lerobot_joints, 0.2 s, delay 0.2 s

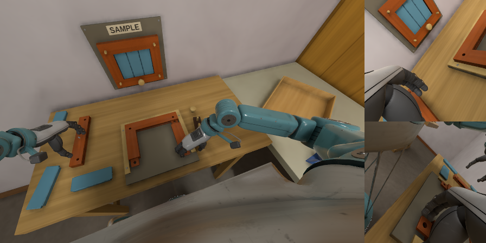R joints 30 52 -52 130 67 -63 -29, 298 -125 901, 2 0 -100, 5 100 0, 59, tips 15 10 124, 21 84 125, 5 84 126. L joints 20 53 -17 125 48 -76 20, 440 273 973, 0 -1 -100, -94 34 0, 75, tips 15 -2 124, 21 -92 126, 4 -92 125. Torso joints 358. Base. Camera 119 -24 1403, 54 -19 -82, -33 -94 0
{"right_j1.pos": 30.1, "right_j2.pos": 52.1, "right_j3.pos": -52.0, "right_j4.pos": 129.6, "right_j5.pos": 67.1, "right_j6.pos": -63.4, "right_j7.pos": -28.5, "right_grip.pos": 62, "right_thumb_x.pos": 15.1, "right_thumb_y.pos": 9.6, "right_thumb_z.pos": 124.3, "right_index_x.pos": 21.1, "right_index_y.pos": 83.7, "right_index_z.pos": 125.5, "right_middle_x.pos": 4.6, "right_middle_y.pos": 84.1, "right_middle_z.pos": 125.5, "left_j1.pos": 20.4, "left_j2.pos": 52.9, "left_j3.pos": -17.2, "left_j4.pos": 124.8, "left_j5.pos": 48.4, "left_j6.pos": -75.5, "left_j7.pos": 19.7, "left_grip.pos": 78, "left_thumb_x.pos": 15.3, "left_thumb_y.pos": -1.7, "left_thumb_z.pos": 124.5, "left_index_x.pos": 21.4, "left_index_y.pos": -91.5, "left_index_z.pos": 125.9, "left_middle_x.pos": 4.0, "left_middle_y.pos": -91.8, "left_middle_z.pos": 125.5, "t1.pos": 357.6, "forward.pos": 0.0, "left.pos": 0.0, "turn_left.pos": 0.0}

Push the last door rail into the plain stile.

{"right_j1.pos": 31.2, "right_j2.pos": 53.1, "right_j3.pos": -50.5, "right_j4.pos": 125.2, "right_j5.pos": 71.8, "right_j6.pos": -62.6, "right_j7.pos": -32.2, "right_grip.pos": 61, "right_thumb_x.pos": 14.8, "right_thumb_y.pos": 9.8, "right_thumb_z.pos": 124.3, "right_index_x.pos": 21.2, "right_index_y.pos": 83.6, "right_index_z.pos": 125.5, "right_middle_x.pos": 3.7, "right_middle_y.pos": 83.0, "right_middle_z.pos": 125.4, "left_j1.pos": 20.7, "left_j2.pos": 52.7, "left_j3.pos": -17.3, "left_j4.pos": 124.6, "left_j5.pos": 48.3, "left_j6.pos": -75.6, "left_j7.pos": 19.6, "left_grip.pos": 78, "left_thumb_x.pos": 15.4, "left_thumb_y.pos": -1.6, "left_thumb_z.pos": 124.5, "left_index_x.pos": 21.4, "left_index_y.pos": -91.7, "left_index_z.pos": 125.9, "left_middle_x.pos": 3.4, "left_middle_y.pos": -91.7, "left_middle_z.pos": 125.5, "t1.pos": 357.6, "forward.pos": -0.1, "left.pos": 0.0, "turn_left.pos": 0.0}
